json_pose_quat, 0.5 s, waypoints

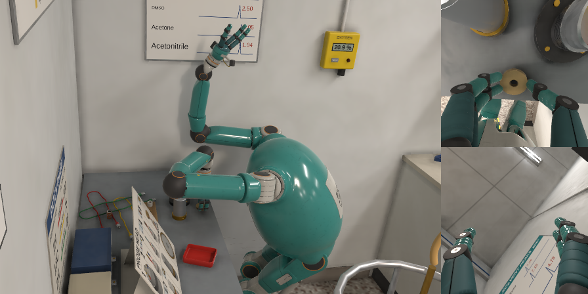R 273 -92 1555, -54 4 84, -33 -93 -17, 126, tips 0 -75 146, 12 74 147, -12 74 147. L 336 94 847, 0 1 -100, 38 -92 -2, 38, tips 0 28 145, 12 -28 146, -12 -27 147. Base. Camera 50 1701 1872, 13 -90 -42, -98 -17 8
{"right": {"position": [0.273, -0.092, 1.555], "rotation": [0.185, -0.280, -0.035, 0.941], "gripper": 0.126, "thumb": [0.000, -0.075, 0.146], "index": [0.012, 0.074, 0.147], "middle": [-0.012, 0.074, 0.147]}, "left": {"position": [0.336, 0.094, 0.847], "rotation": [0.007, -0.981, -0.194, 0.001], "gripper": 0.038, "thumb": [0.000, 0.028, 0.145], "index": [0.012, -0.028, 0.146], "middle": [-0.012, -0.027, 0.147]}, "base": [0.000, 0.000, 0.000]}

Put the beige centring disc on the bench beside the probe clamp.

{"right": {"position": [0.272, -0.092, 1.556]}, "left": {"position": [0.336, 0.095, 0.835], "rotation": [0.007, -0.981, -0.192, 0.001], "gripper": 0.023, "thumb": [0.000, 0.018, 0.143], "index": [0.012, -0.019, 0.144], "middle": [-0.012, -0.019, 0.145]}}
